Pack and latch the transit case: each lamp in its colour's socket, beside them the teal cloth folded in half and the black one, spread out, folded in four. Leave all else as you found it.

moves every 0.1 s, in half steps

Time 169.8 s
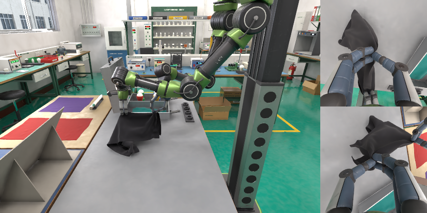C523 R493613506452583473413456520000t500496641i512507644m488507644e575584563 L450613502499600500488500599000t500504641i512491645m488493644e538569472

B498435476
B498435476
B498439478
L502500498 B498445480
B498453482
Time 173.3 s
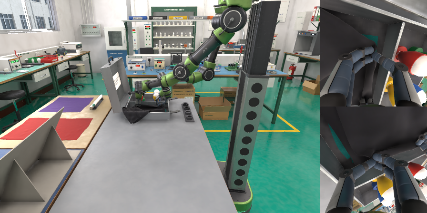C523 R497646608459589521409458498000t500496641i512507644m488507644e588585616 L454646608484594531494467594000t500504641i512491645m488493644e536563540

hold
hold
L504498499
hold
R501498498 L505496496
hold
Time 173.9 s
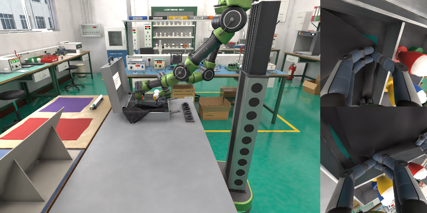C523 R497646608459589522409459497000t500496641i512507644m488507644e588585616 L454646608484594531494467594000t500504641i512491645m488493644e536564540

hold
hold
hold
R503470480497488511500 L503468482496502499500
R506440463493476521500 L502436464493502498500
R508414448491466527500 L503410447491502496500
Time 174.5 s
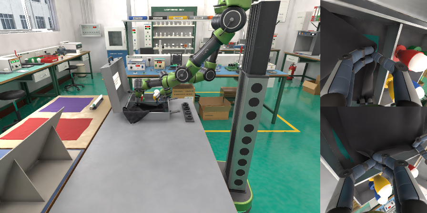C523 R497641604452586517412453492000t500496641i512507644m488507644e591586617 L454640604485594530495469595000t500504641i512491645m488493644e539566538

R509404443491464527500 L505402438491502496500
R506404442495462526500 L504402436490502495500
R504404443497460526500 L501404437490502495500
R502406441498460523500 L499404440490502495500
R501404439498458523500 L499402438488502495500
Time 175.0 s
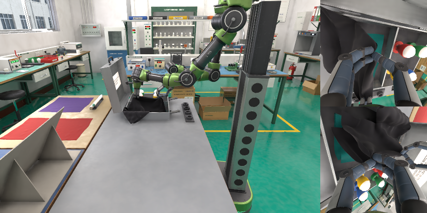C523 R497621592436576498427438472000t500496641i512506644m488507644e599587618 L455621592488596524495476597000t500504641i512491645m488493644e543571532

R504398434501456525500 L501394433488502495500
R506390426504452528500 L501386425488502495500
R504384420508448529500 L503380418488504493500
R503382416513446530500 L502380412486504494500
R502382412518444528500 L501380410486504494500
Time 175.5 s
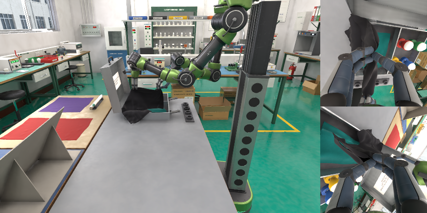C523 R498599576427564477454429447000t500496641i512506644m488507644e600587617 L455598576492598516497484599000t500504641i512492645m488493644e541571528

R501386410523442529500 L500384406486502494500
R503394401526442526500 L500392400486504494500
R502406391528444523500 L501404389485504492500
R502422379526446518500 L502420377488502493500
R502440368522448512500 L502436368489500497500
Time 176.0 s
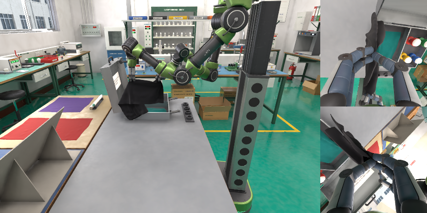C523 R497579554430558459491436424000t500496641i512506644m488507644e592585608 L455579554496600507498493600000t500504641i512492645m488493644e534566523

R500452363520452505500 L501450360493492506500
R501462366517456501500 L502462364498486513500
R501472404512470499500 L505474401499486513500
R503484447 L505486446
hold
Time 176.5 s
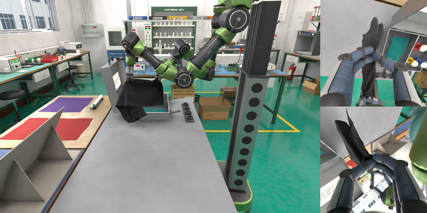C523 R497573533440562450509444418000t500496641i512506644m488507644e583580596 L455573533490599505491494599000t500504641i512492645m488493644e534567513

hold
R503498503498498501500
hold
hold
R502500501
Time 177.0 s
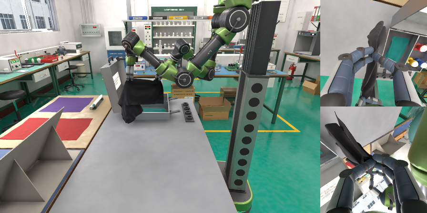C523 R498573533440562449510443418000t500496641i512506644m488507644e583580595 L455573533490599505491494599000t500504641i512492645m488493644e534567513

hold
L501498502
R503498503
hold
hold
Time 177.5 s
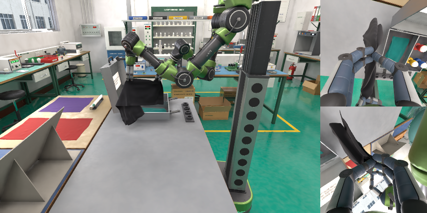C523 R497573533440562449510443418000t500496641i512506644m488507644e583580596 L455573533490599505491494599000t500504641i512492645m488493644e534567513

hold
hold
hold
hold
hold
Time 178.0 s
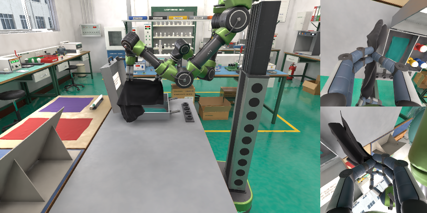C523 R498573533440562449510443418000t500496641i512506644m488507644e583580595 L455573533490599505491494599000t500504641i512492645m488493644e534567513

hold
hold
hold
B500504501
B500513504
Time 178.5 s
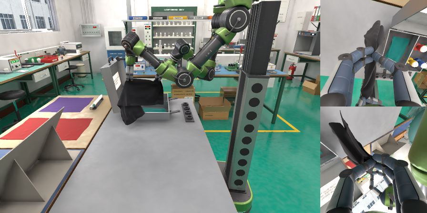C523 R498573533440562449511443419000t500496641i512506644m488507644e583580595 L455573532490599504491495599000t500504641i512492645m488493644e534567513

B500524508
B501534512
B501544516
B500552518
B500557520
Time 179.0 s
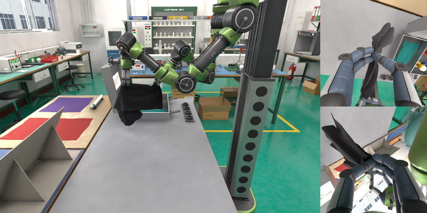C523 R496574505443562446515443419000t500496641i512506644m488507644e579580574 L453573502489599504486495599000t500504641i512492645m488493644e533567490

B500560521
L505496503 B500560522
B500559521
B501555520
B501550517
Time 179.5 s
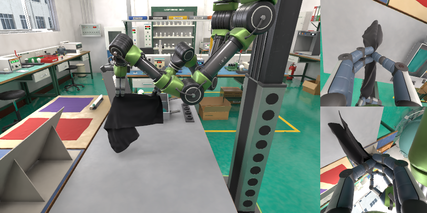C523 R497574464447562442521443420000t500496641i512506644m488507644e574580541 L454573459489599503478494597000t500504641i512492645m488493644e535567453

B500542515
B500533512
B500522508
hold
hold
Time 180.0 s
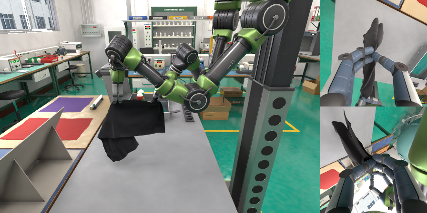C523 R498574448449562441523443421000t500496641i512506644m488507644e572580525 L456573442489599503475494597000t500504641i512492645m488493644e537567435

hold
hold
hold
hold
hold
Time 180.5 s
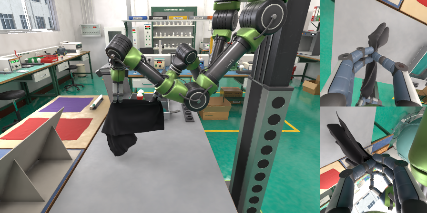C523 R498573449449562440523443421000t500496641i512506644m488507644e572580525 L455573442489599503475494597000t500504641i512492645m488493644e537567435

hold
hold
hold
hold
hold
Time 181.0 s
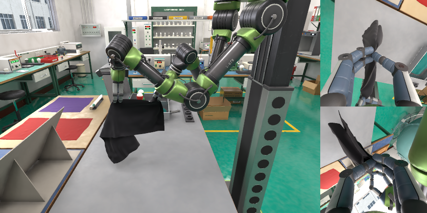C523 R498573450449562440523443421000t500496641i512506644m488507644e572580524 L455573443489599503475495597000t500504641i512492645m488493644e537567435

hold
hold
hold
hold
hold
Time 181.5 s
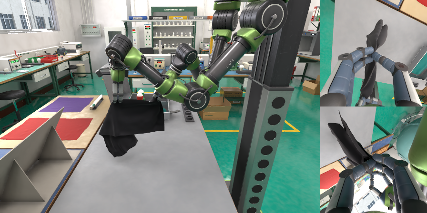C523 R498573449449562440523443421000t500496641i512506644m488507644e572580524 L455573443489599503475494597000t500504641i512492645m488493644e537567435

Lt500491495i500511495m500508496
Lt500507502i500497500m500495501
Lt500518505i500487502m500485503
Lt500520505i500485502m500484503
Lm500487502
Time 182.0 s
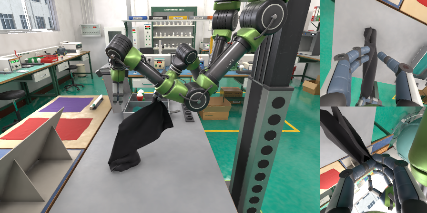C523 R498573449449562440523443421000t500496641i512506644m488507644e572580524 L455573443489599503475494597023t500521645i512481646m488480647e537567435

Lt500507501
Lt500502500i500498500m500498500
L503496496500500502500
L507482455503494508500
L515472408504488516500t500502500i500498500m500498500
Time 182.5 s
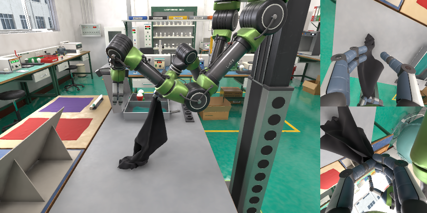C523 R498573449449562440523443421000t500496641i512506644m488507644e572580524 L456572439487599503474493596031t500525646i512477647m488477647e537567435

L533484373504480516500
R502490500500498502500 L554508362503476512500t500503500i500496500m500496500
R497446488503490512500 L575538370502474504500t500503500i500496500
R489394475509480523500 L584556379500474500500t500503500m500497500
R483352464520472532500 L591566386498476496500t500504500i500496500m500496500
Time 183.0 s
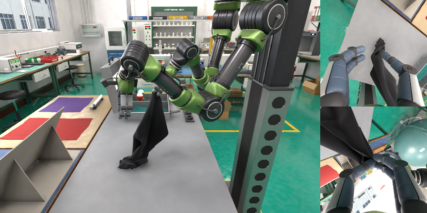C523 R496564447449560439532447421000t500496641i512506644m488507644e571578522 L467576413480598503459489591039t500529646i512472647m488473647e548573425

R481334458531472539500 L591570388496476497500
R481328456545474539500 L593572388495476495500t500504500i500495500m500495500
R480326454555478536500 L593572388495476493500i500497500
R480326454562482529500 L593572388495478491500t500505500i500495500m500495500
R483334456563484522500 L588568395495480491500
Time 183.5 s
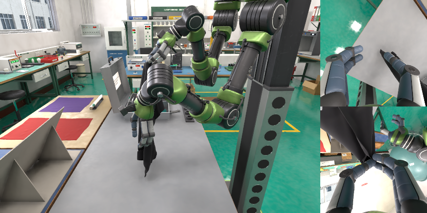C523 R492530437444566451555485418000t500496641i512506644m488507644e561561499 L485591390485599498445493583050t500534646i512467647m488467647e563579422

R488378471548490514500 L563548426
R496430486 L537526459498492496500
hold
hold
hold
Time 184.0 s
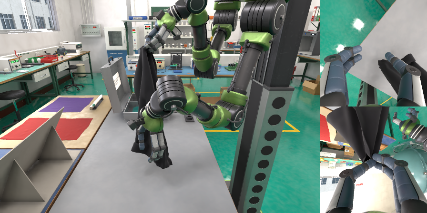C523 R490518435442571460558501418000t500496641i512506644m488507644e558548488 L492596382487599496441496580054t500536646i512465647m488465647e568581421

hold
hold
hold
R504500503
hold
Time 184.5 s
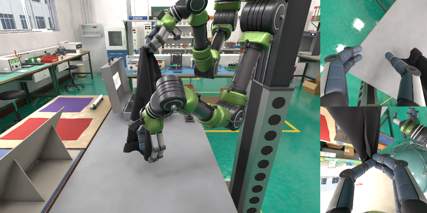C523 R490519434442571460558501418000t500496641i512506644m488507644e558548488 L492596382487599496441496580054t500536646i512465647m488465647e568581421

hold
hold
hold
hold
hold
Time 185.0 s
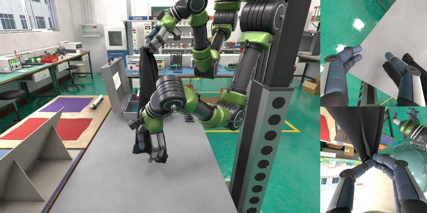C523 R490519435442571460558501418000t500496641i512506644m488507644e558548488 L492596382487599496441496580054t500536646i512465647m488465647e568581421

hold
hold
hold
hold
hold
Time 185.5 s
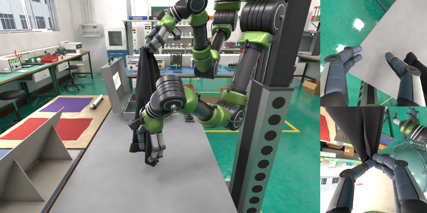C523 R490519435442571460558501418000t500496641i512506644m488507644e558548488 L492596382487599496441496580054t500536646i512465647m488465647e568581421

hold
hold
hold
hold
hold
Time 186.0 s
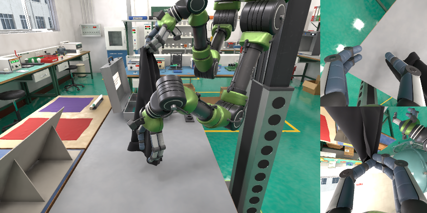C523 R490519435442571460558501418000t500496641i512506644m488507644e558548488 L492596382487599496441496580054t500536646i512465647m488465647e568581421

hold
hold
hold
hold
hold
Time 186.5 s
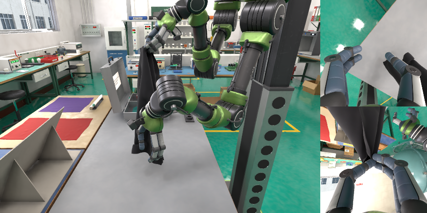C523 R490519435442571460558501418000t500496641i512506644m488507644e558548488 L492596382487599496441496580054t500536646i512465647m488465647e568581421

hold
hold
hold
hold
hold
